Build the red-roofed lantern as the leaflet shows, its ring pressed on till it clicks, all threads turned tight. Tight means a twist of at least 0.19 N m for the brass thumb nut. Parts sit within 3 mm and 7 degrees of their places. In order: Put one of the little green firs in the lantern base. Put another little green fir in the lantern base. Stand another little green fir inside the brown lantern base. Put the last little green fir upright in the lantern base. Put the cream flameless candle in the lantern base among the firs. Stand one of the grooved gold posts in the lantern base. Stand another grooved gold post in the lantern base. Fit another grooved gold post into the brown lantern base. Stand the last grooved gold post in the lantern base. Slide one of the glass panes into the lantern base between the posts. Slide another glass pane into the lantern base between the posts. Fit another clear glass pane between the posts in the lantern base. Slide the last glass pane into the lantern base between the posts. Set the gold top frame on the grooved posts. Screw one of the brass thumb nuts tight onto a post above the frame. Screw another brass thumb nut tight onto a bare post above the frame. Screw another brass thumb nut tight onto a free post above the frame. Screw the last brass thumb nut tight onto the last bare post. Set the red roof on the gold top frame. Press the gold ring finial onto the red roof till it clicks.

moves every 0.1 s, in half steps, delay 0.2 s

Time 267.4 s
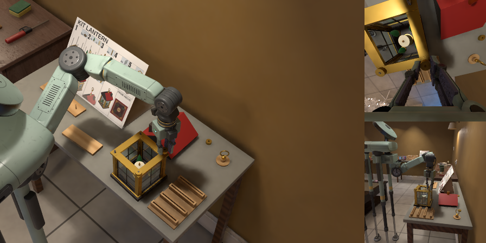C548 R518827505500600500585500553022e439772548

R500510500
hold
R500504500
R500500500
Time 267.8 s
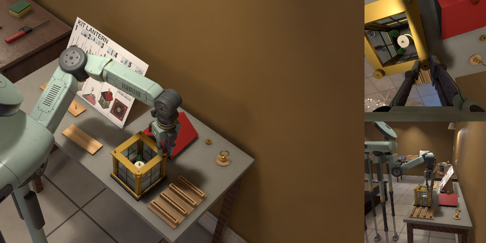C548 R518829505500600500585500553022e439773549

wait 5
R500500500500542500490
R500500500500586500500
R501500502500608500500
R501500502500610500500
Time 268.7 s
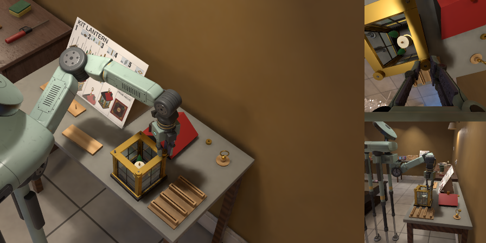C548 R518829505500600500590500545022e439774549

R501500502500610500500e513540510
R501500502500612500500
R501500502500610500500
R501500502500608500500
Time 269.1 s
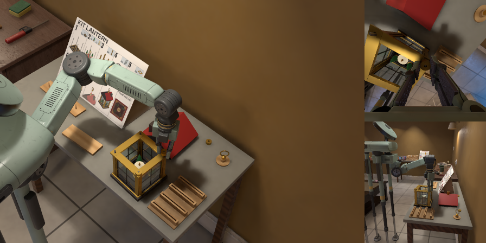C548 R518829505500600500595500470022e441781551

R501500502500610500500e500502500
R501500502500610500500
R501500502500610500500e504502499
R501500502500612500500e499494498
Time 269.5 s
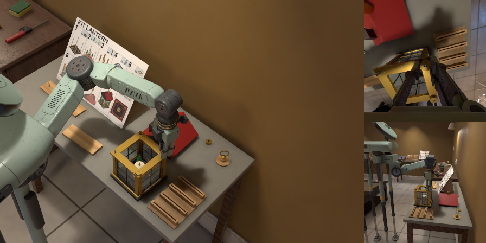C548 R518829505500600500547500412022e443786552

R501500502500612500500
R501500502500612500500e499494498
R501500502500612500500e497492499
R501500502500612500500
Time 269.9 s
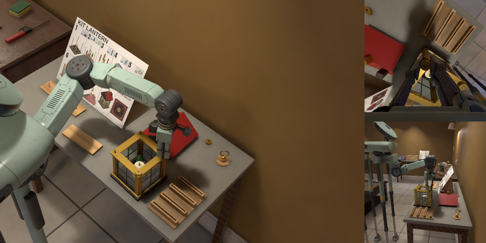C548 R518829505500600500472500404022e443786552

R501500502500610500500e500500500
R501500502500610500500e499492498
R501500502500610500500
R501500502500610500500e502500499
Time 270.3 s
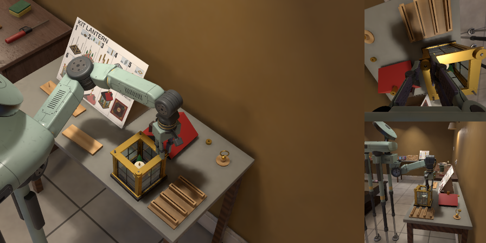C548 R518829505500600500412500453022e443786552

R501500502500608500500e498498501
R501500502500610500500
R501500502500610500500e500500500
R501500502500610500500e497492499
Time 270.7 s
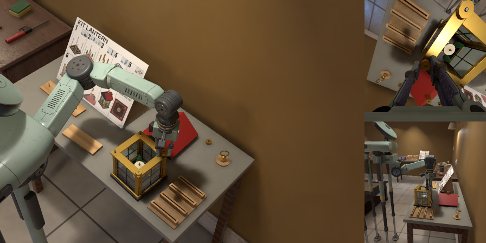C548 R518829505500600500404500528022e443785552

R501500502502610499500
R501500502500610500500e498500501
R501500502500610500500e496492500
R501500502500604500500
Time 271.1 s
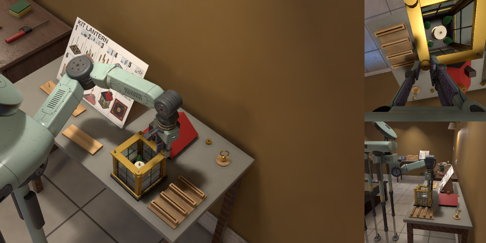C548 R518829505500600500452500588022e443786552

R501500502499568498500
hold
hold
R501500502500500500500
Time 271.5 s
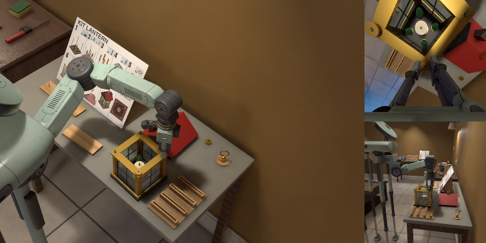C548 R518829505500600500516500599022e443787552

hold
hold
R503500501500486500510
R503498501500466500509
R500498500500432500500
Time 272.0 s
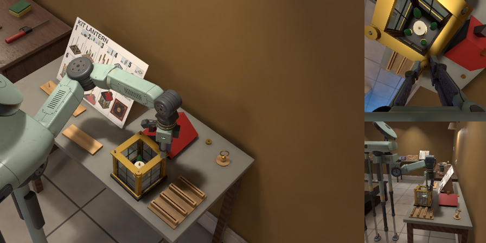C548 R518829505500600500518500598022e443787552

R499500498500402500500
R500500500500388500500
R501500502500384500500
R500500500500382500500
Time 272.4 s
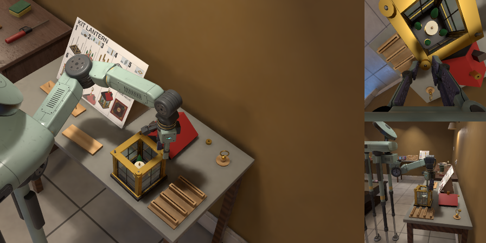C548 R518829505500600500467500594031e442784552

R500500500500384500500
R500500500500384500500e496486495
R501500502500382500500
R500500500500384500500e503506501
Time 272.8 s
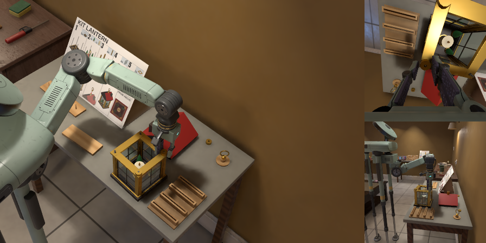C548 R518829505500600500408500539031e441776550

R500498500500384500500
R500500500500386500500e501504502
R501500502500382500500e499504503
R500502500500382500500e501510504
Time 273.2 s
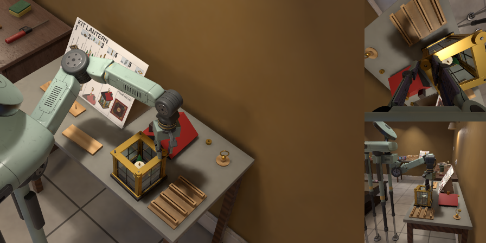C548 R518829505499600500408500460031e440776550

R498500501500382500500e499504503
R497498499500384500500e497496499
R500500500500382500500e498500501
R500500500500384500500e497494499
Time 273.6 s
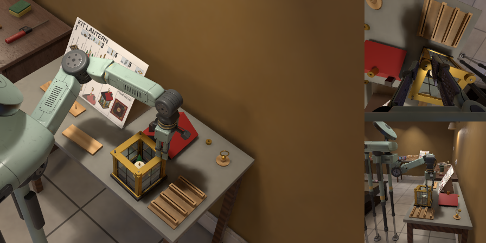C548 R518829505500600500469500405031e440777550

R500500500500384500500e501504502
R498500501500384500500e498500501
R499500498500384500500e500502500
R500500500500382500500e501496497
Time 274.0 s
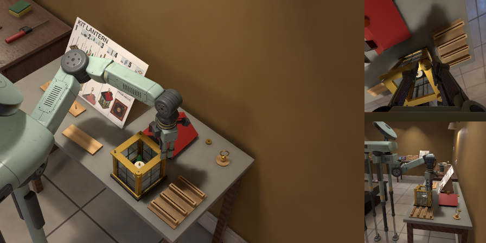C548 R518829505500600499548500412031e440776550

R499500498500384500500e503506501
R500500500500382500500e501504502
R500500500500392500469
R500500500500424500500
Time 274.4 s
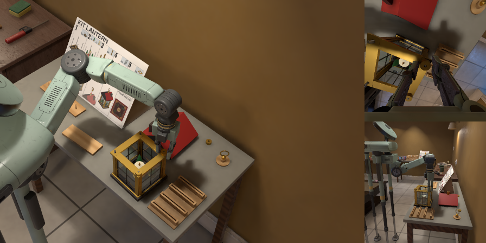C548 R518829505500600500597500477031e440776550

R500500500500458500500
hold
hold
R500500500500500500500
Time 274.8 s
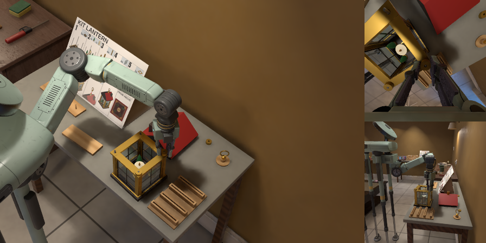C548 R518829505500600500597500523023e439774549

hold
hold
R501500502500544500500
R501500502500588500500e511536511
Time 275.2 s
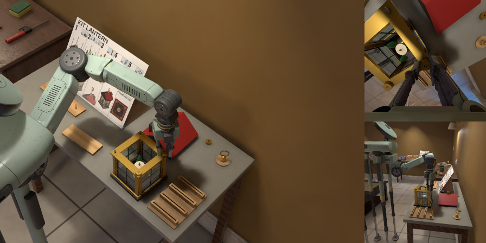C548 R518829505500600500597500523022e439774549

R501500502500610500500
R501500502500610500500
R501500502500612500500
R501500502500610500500
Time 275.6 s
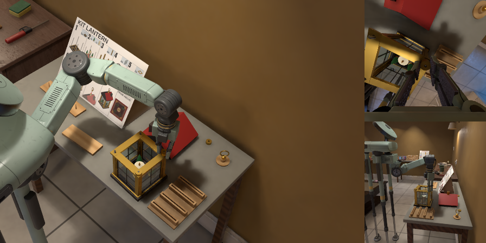C548 R518829505500600500594500465022e441779551

R501500502500612500500
R501500502500612500500e504508500
R501500502500612500500
R501500502500610500500e502502499
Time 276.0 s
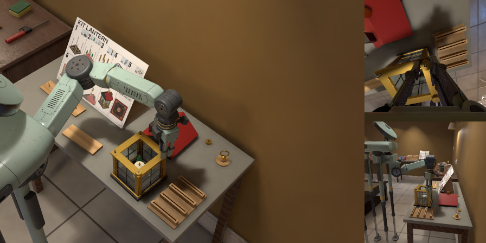C548 R518829505500600500541500409022e443785552

R501500502500612500500e497492499
R501500502500614500500
R501500502500610500500e503506501
R501500502500612500500e499494498
